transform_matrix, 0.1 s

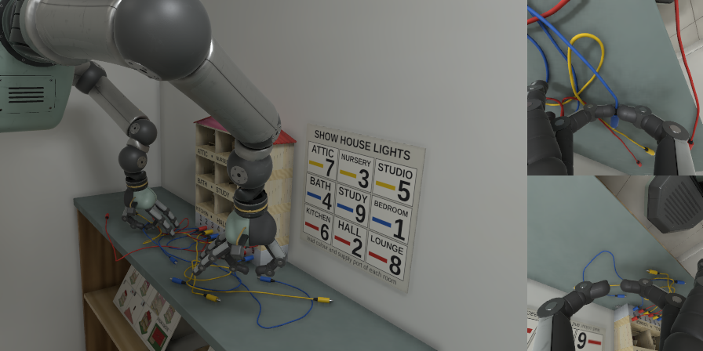R 357 -405 132, 19 17 -97, -65 76 0, 12, tips 0 -16 129, 23 102 129, 0 14 131, -23 103 129. L 421 188 19, 21 15 -97, -69 72 -4, 1, tips 0 12 129, 23 -90 138, 0 -8 131, -23 -90 138. Base. Camera -169 -1054 542, 62 74 -25, 77 -63 4
right matrix: -0.733 -0.651 0.195 0.357 -0.629 0.759 0.167 -0.405 -0.257 0.000 -0.966 0.132; gripper: 0.012; thumb: 0.000 -0.016 0.129; index: 0.023 0.102 0.129; middle: 0.000 0.014 0.131; ring: -0.023 0.103 0.129
left matrix: -0.689 -0.695 0.207 0.421 -0.679 0.718 0.149 0.188 -0.253 -0.038 -0.967 0.019; gripper: 0.001; thumb: 0.000 0.012 0.129; index: 0.023 -0.090 0.138; middle: 0.000 -0.008 0.131; ring: -0.023 -0.090 0.138
base: 0.000 0.000 0.000

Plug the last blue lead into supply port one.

right index: 0.023 0.102 0.130
left matrix: -0.676 -0.693 0.252 0.420 -0.665 0.720 0.197 0.188 -0.318 -0.034 -0.948 0.027; gripper: 0.000; thumb: 0.000 0.010 0.128; index: 0.023 -0.091 0.138; middle: 0.000 -0.004 0.129
